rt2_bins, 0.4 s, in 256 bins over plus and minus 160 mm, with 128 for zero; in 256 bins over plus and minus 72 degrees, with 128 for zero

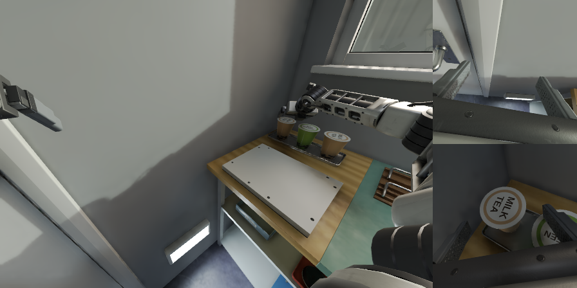R 521 -687 951, 60 -50 -62, -64 -77 0, 108. L 425 135 1114, 73 5 -68, 6 -100 0, 100. Base. Head -29 32. Camera 119 -43 1207, 74 -41 -53, -48 -87 0

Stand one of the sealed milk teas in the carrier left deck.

0 132 125 124 128 128 128 4 128 128 128 128 128 128 23 128 128 128 128 128
